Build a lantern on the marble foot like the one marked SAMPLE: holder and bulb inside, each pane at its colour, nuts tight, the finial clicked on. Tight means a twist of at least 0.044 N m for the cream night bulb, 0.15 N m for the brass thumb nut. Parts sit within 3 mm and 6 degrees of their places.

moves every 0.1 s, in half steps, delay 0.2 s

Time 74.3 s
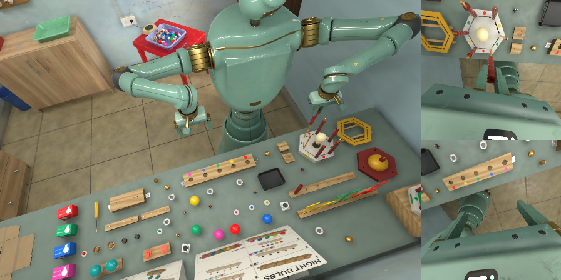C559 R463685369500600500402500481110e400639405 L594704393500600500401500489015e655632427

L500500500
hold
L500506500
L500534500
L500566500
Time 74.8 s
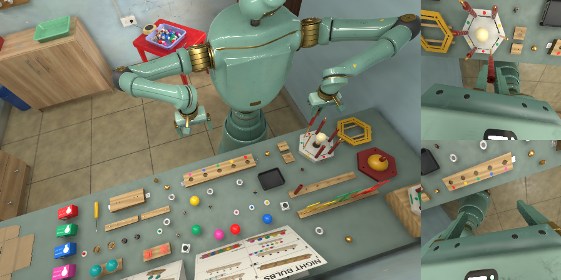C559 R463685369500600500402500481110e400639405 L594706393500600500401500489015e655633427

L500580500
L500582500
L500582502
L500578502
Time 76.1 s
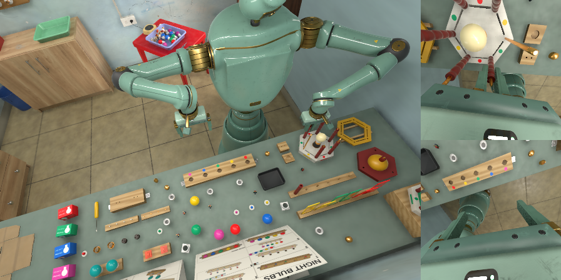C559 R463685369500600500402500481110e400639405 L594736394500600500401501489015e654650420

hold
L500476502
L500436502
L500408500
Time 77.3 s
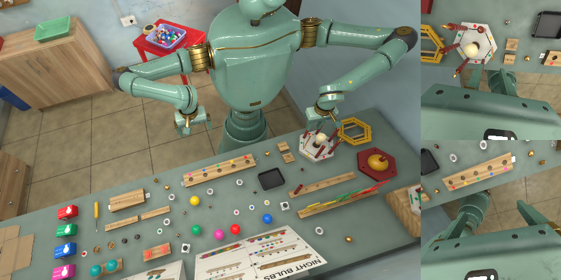C559 R463685369500600500402500481110e400639405 L588712375501600501401501489036e644636410

L466520407
L466526407
L468530408
L468532410
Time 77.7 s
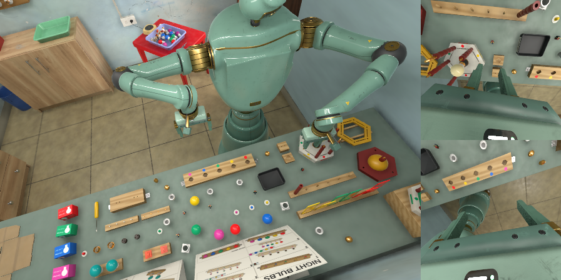C559 R463685369500600500402500481110e400639405 L581715356501600501401501489036e634639400

L468534410
L468538408
L470540410
L477534434
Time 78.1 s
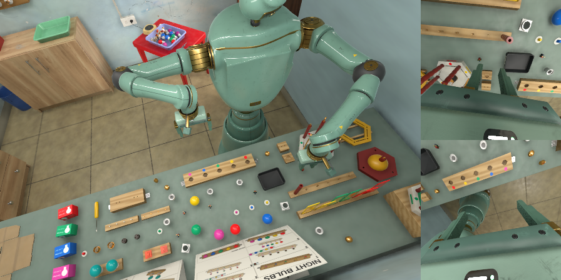C559 R463685369500600500402500481110e400639405 L574723333501600501401501489036e612651388

L490518471
L501504494
hold
hold
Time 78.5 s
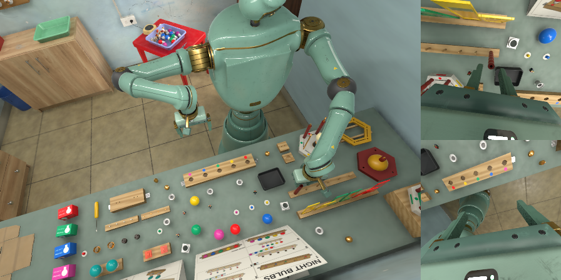C559 R463685369500600500402500481110e400639405 L569728322501600501401501489036e600657385

L498514498
L498528498
L500534500
L502534500
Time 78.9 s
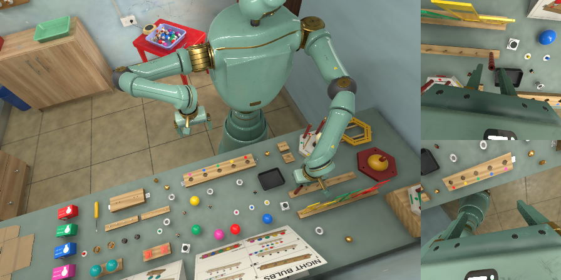C559 R463685369500600500402500481110e400639405 L570730322501600500401501489036e600658385

L500534502
L500532500
L500520500
hold
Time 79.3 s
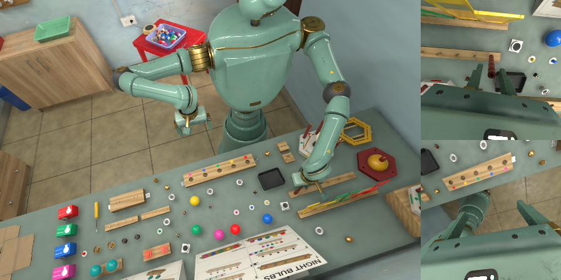C559 R463685369500600500402500481110e400639405 L570737322501600500401501489036e597663386

hold
hold
L500498500500500500464
hold
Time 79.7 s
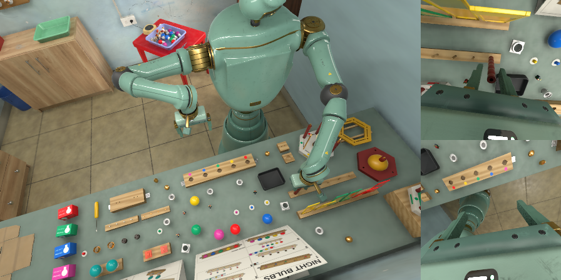C559 R463685369500600500402500481110e400639405 L570740322501600500401501489036e596665386

hold
hold
L500496502
L502470502
L503440505e526456495
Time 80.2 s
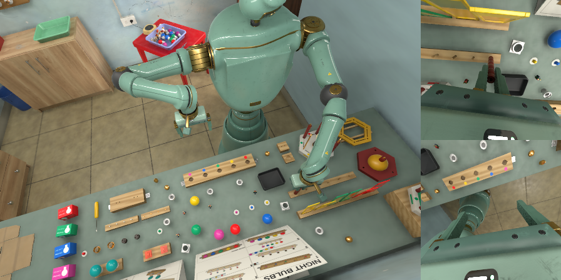C559 R463685369500600500402500481110e400639405 L570740322501600500401501489015e596665386

L508426520e547440500
L514426540
L522432560
L529436576
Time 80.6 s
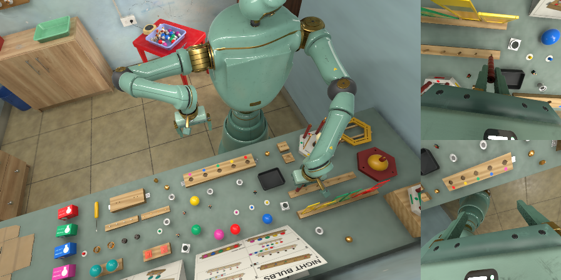C559 R463685369500600500402500481110e400639405 L571728324501600499401501489015e607653386

L532440582
L530442582
L530442582
L530442580
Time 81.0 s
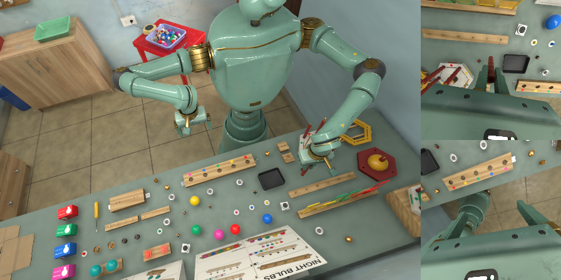C559 R463685369500600500402500481110e400639405 L577714340501600499401501489015e625640395

L530442580
L530444582
L531448584
L532458582
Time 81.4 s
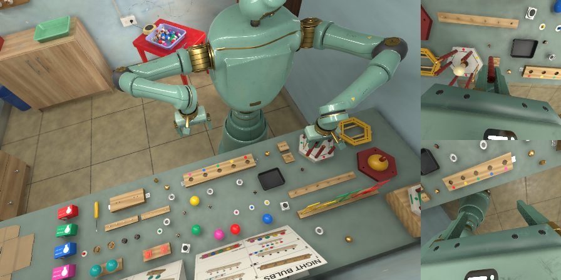C559 R463685369500600500402500481110e400639405 L583702358501600499401501489015e638631406

L528488569
L520514553
L510516529
hold
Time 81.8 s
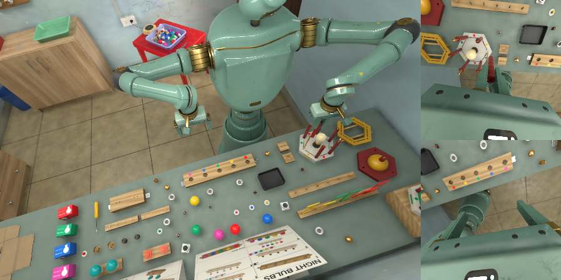C559 R463685369500600500402500481110e400639405 L588695373500600499401500489015e645627415

hold
hold
L502504502
L502508500
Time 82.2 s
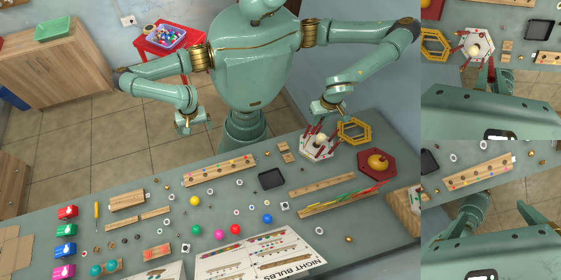C559 R463685369500600500402500481110e400639405 L589698376501600500401501489015e647628417

L500512500
L500514500
L500510502
hold
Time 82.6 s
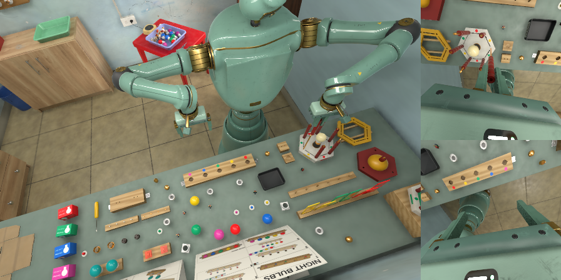C559 R463685369500600500402500481110e400639405 L590700376501600500401501489015e648630416

hold
hold
hold
L500530500
L500562500
